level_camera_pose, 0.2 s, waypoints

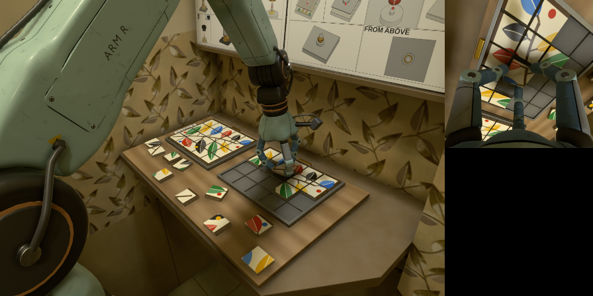R 115 442 630, 13 99 -5, -79 7 -61, 45, tips 0 -28 145, 27 15 146, -28 15 146. Base. Camera 1294, -5 51 86, 100 9 0
R529610408513599495421507439045t500500500i500500500m500500500 B500500500

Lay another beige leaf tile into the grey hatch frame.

R529611408513599495421507439030t500510496i483493494m517493494
